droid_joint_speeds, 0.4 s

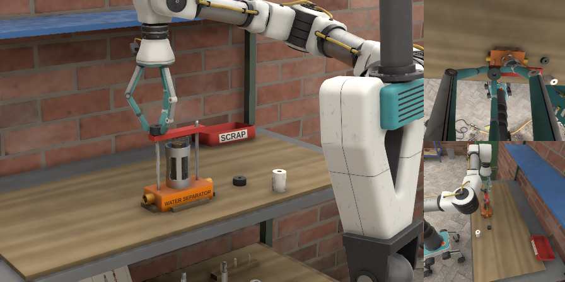R joints 105 27 -81 97 101 -102 -158, 602 -50 209, 0 1 -100, -64 -77 -1, 31, tips 0 -22 198, 19 11 199, -20 11 200. Torso joints 288. Base. Camera -491 1066 637, 61 -74 -29, -77 -64 -1

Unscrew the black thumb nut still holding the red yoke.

[0.00, 0.00, 0.00, 0.00, 0.00, 0.00, 0.00, 0.79, 0.000, -0.007, 0.001, 0.009, 0.006, 0.001, -0.008, 0.004, 0.000, 0.000, 0.000, 0.000, 0.000]
